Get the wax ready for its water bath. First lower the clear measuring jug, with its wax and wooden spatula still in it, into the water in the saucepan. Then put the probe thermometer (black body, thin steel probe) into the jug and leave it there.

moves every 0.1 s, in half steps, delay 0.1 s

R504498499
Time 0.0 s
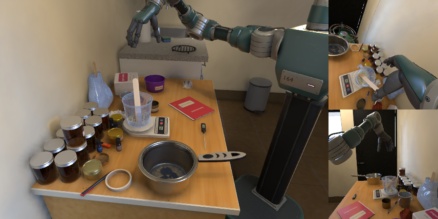C529 R488546463500600501422501438096t515488623i521606624m504606625r487607622l472604602e549544530

hold
Ri501500500r500489501l500498501
Ri502500500m501500500r500458494l502476507
Rm502500500r502436467l506446496
Rm502500500r503448447l507438468
Ri501500500r502475456l504461454
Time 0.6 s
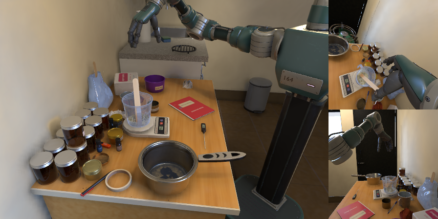C529 R488546463501600501422501438096t515488623i523605624m505606625r488551604l476564606e549544530

Rl502488462
hold
Ri500498501r500501495l501500494
R501502498499504496500t500506501i500491501m500494500
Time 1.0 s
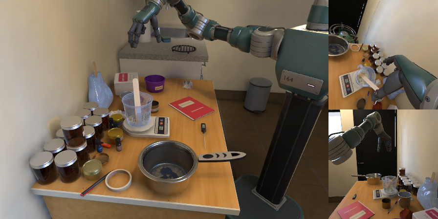C529 R488546463501600501422501438096t515488623i524605624m506606625r490539571l479539561e549544530

R498508494497510488500t500511501i500486501m500488500l500500499
R497516490494518481500t500512501i500488500m500488500
R496520487493524475500t500513500i500490499m500488500
R493524483496530472500t500512500i500496500m500488500
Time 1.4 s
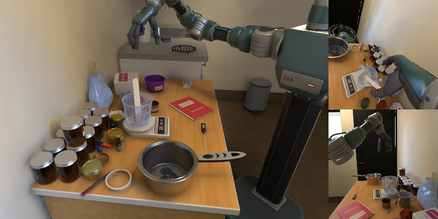C529 R487549461510599497417507445079t515499624i523591625m506595625r490540567l479539560e546545528

R492524481497534468500t500506500i500495500m500495500
R492526479499538467500t500505500i500496500m500495500
R494524479500540471500t500505500m500499500r500500499
R494524479503542474500t500514499i500494500m500494499r500500497l500500498
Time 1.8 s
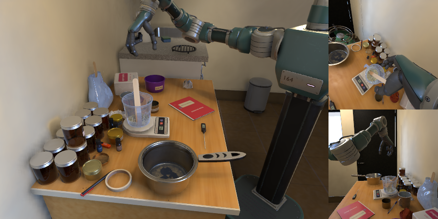C529 R486553458528595491410523463063t515508624i523585625m506587625r490540567l479539560e541546522

R496522480505544475500t500503500i500498500m500498500r500500499l501500500
R494522481508544477500t500497500i500501500
R496522478511544480500r500500501l500500501
R496522478514544483500
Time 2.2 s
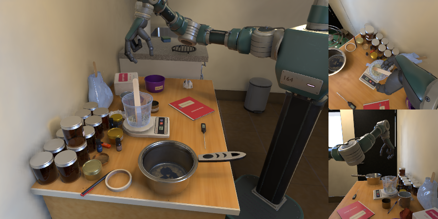C529 R484559453542589482409542497056t515512624i523583625m506583625r490540566l479539559e535549513

R498522478515546487500
R498524480517548493500e485492477
R498526480518548497500e489484483
R498526480519548501500e488484481
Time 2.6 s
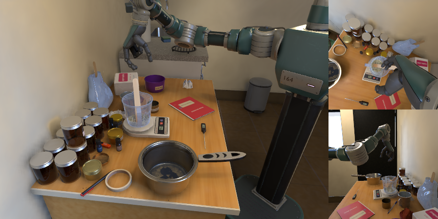C529 R483564448542588477418547531059t515510624i523584625m506583625r490540566l478539560e531547508

R499528477518548503500
R499532477519548507500
R501534477520550511500
R501536477521550515500e494462479
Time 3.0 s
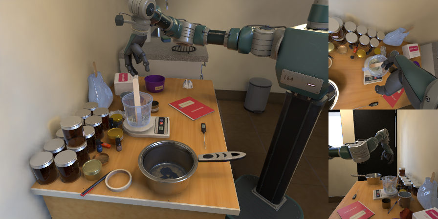C529 R482571444531592476433539563059t515510624i523584625m506583625r490540566l478539560e528545502

R503540476520550519500e490466472
R501546477519550523500e488478466
R503552476521550527500e486488460
R502552479519546530500e485494456
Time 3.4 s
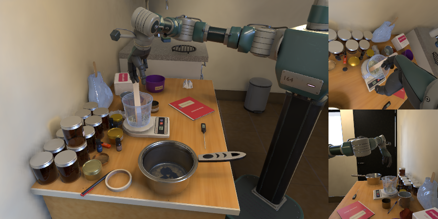C529 R481580439510598483456519588059t515510624i523584625m506583625r490540566l478539560e526539496

R504548480517540528500e489494462
R504544484511532524500e489502464
R504536486508524521500e490506467
R503522491506516515500e493506477
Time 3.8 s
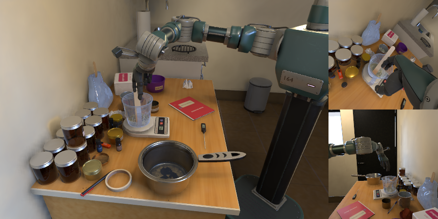C529 R480589436490599493477504597059t515510624i523584625m506583625r490540566l478539560e524539489

R503510497e496502487
Re499502496
hold
hold
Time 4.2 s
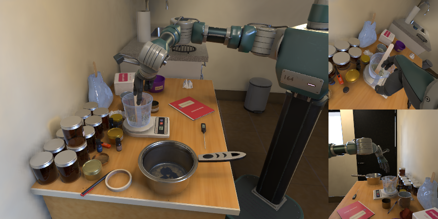C529 R480592436483598497483500599059t515510624i523584625m506583625r490540566l478539560e523539487

hold
R504498499
R506496498
R506496498
hold
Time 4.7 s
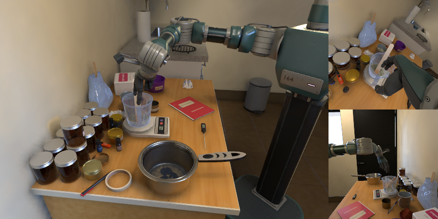C529 R480592435483598497483500599059t515510624i523584625m506583625r490540566l478539560e523539487

hold
R506522500e500498500
R509546502e501494498
R509564503e500490494
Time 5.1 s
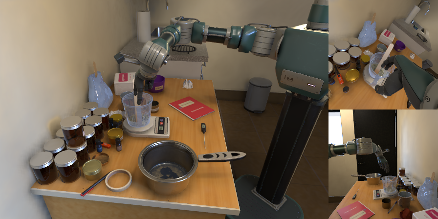C529 R480593435483598497483500599059t515510624i523584625m506583625r490540566l478539560e523539487

R505564503t500503500i500497500m500498500e498504492
R504552501t500506500e498508492
R504542501t500503500i500498500e498512494
R502520499t500506500i500497500m500497500e499508498
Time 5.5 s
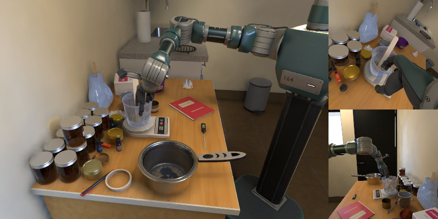C529 R481607436483598497483500599053t515513624i523582625m506582625r490540566l478539560e523540485

R502506499t500499500i500499500m500499500e498506499
hold
Rt500501500i500497500m500497500
Rt500508500i500492500m500491500
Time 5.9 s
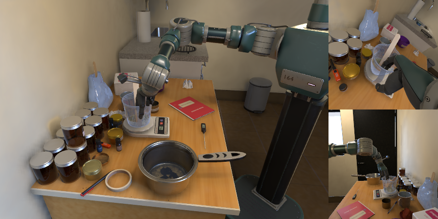C529 R481609436483598497483500599051t515514624i523580625m506580625r490540566l478539560e523540485

Rt500512500i500488500m500488500
Rt500511500i500488500m500488500
Rt500500499i500501500m500500499
Rt501509498i500500499m500497498r500500498l501500499
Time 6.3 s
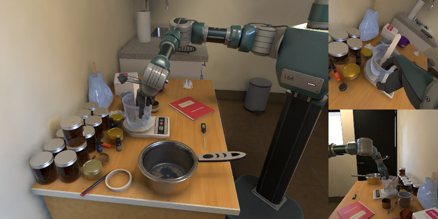C529 R481609436483598497483500599035t515521625i524571626m506572626r490540566l478539560e523540485

Rt502519495i499496498m500493496r500500497l501500497
Rt502523494i499491497m500490496
R504498501t501520495i499491498m500489496r500500497l501500497
Rt501522494i499488498m500487496r500500497l501501497
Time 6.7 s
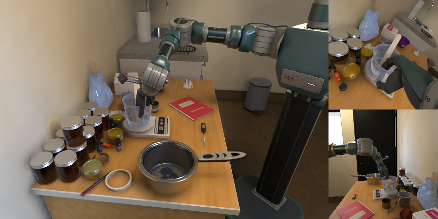C529 R481609436483598497483500599034t516523624i523571625m506573625r490540563l479539557e523540485

hold
Ri499489498r500500497l500500498
Rl500500498
R502498499r500501497l500500498
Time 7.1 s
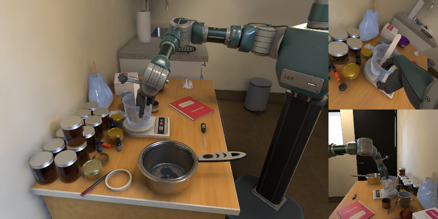C529 R481609436483598497483500599033t515523624i523570625m507572625r490540560l479540554e523540485

hold
hold
Rr500501499l500501499
R502494499
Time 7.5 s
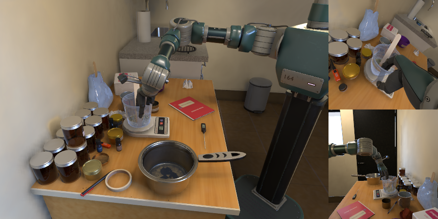C529 R481609436483598497483500599033t515523624i523570625m507572625r490541558l479540552e523540485

R502474499
R504448499r499501499l500501499
R508418491500498500500e504458501
R513404480e507434489
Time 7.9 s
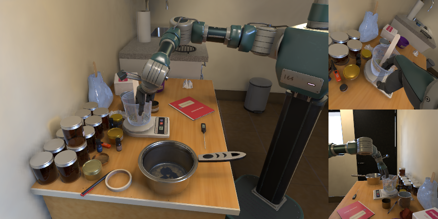C529 R481604436483598497483500599033t515523624i523570625m507572625r490542557l478541551e523539486

R528416452501494502500e504432463
R542446423502492499500e502440435
R551474405502490499500e499460419
R551488399500490500500e501470412
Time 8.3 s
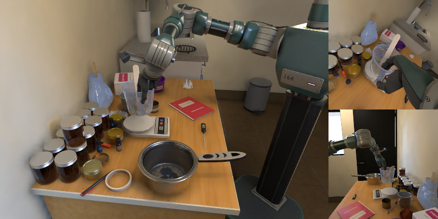C529 R487588424483599496479500598033t515523624i523570625m507572625r490542556l478542551e524524475

R554496401500490500500e507470410
R554496401500492500500
R554498401500492500500
R554500401500490500500e518492405
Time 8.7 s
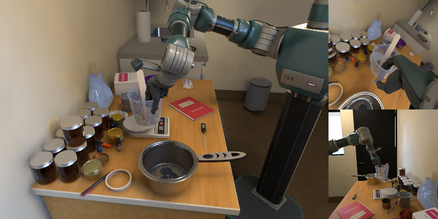C529 R496587406483598495473500596033t515523624i523570625m507572625r490542556l478542551e525519461

R554498401500490500500e527482402
R554496401500490500500e531490401
R554496401500490500500
R552500401500490500500
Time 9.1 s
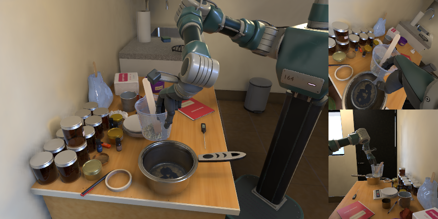C529 R507587382484599494466500594033t515523624i523570625m507572625r490542556l478542551e531518436

R552500401500490500500
R551502404500492500500
R543508420
R532510445501498502500
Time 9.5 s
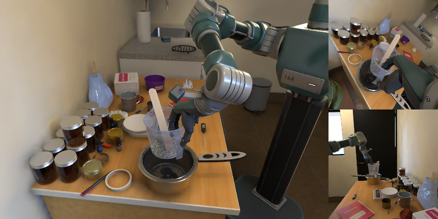C529 R517588362485599493460500592033t515523624i523570625m507572625r490542556l478542551e540522419

R517508472
hold
R502498501498498501500
R502498501
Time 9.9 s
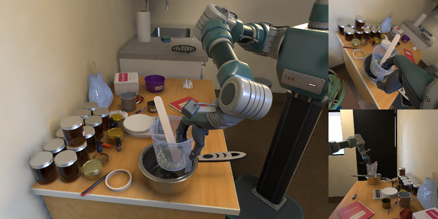C529 R520589356484599493460500592033t515523624i523570625m507572625r490542556l478542551e542523416

hold
hold
hold
hold
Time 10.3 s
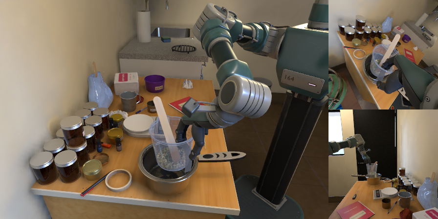C529 R520589356484598492459501591033t515523624i523570625m507572625r490542556l478542551e542523416

hold
hold
hold
hold
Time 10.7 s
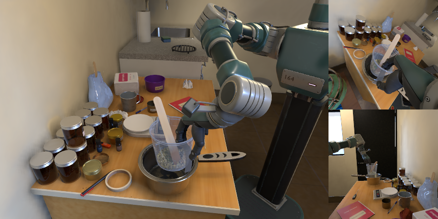C529 R520589356484598492459501591033t515523624i523570625m507572625r490542556l478542551e542523416

hold
hold
R502498501502500501500
hold
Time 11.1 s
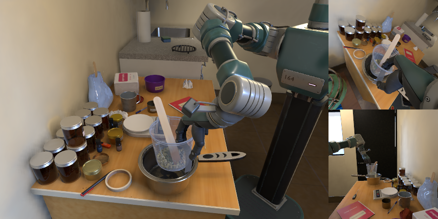C529 R520589356484598492459501591033t515523624i523570625m507572625r490542556l478542551e542523416

hold
hold
hold
hold
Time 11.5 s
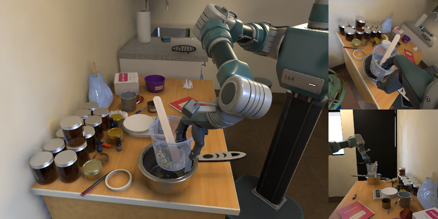C529 R520589357484598493459500591033t515523624i523570625m507572625r490542556l478542551e542523416

hold
hold
hold
hold
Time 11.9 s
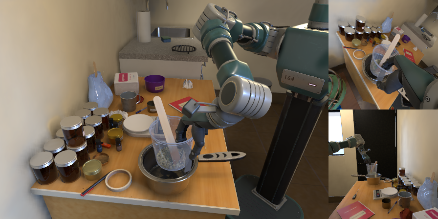C529 R520589357484598493459500591033t515523624i523570625m507572625r490542556l478542551e542523416

hold
hold
hold
hold
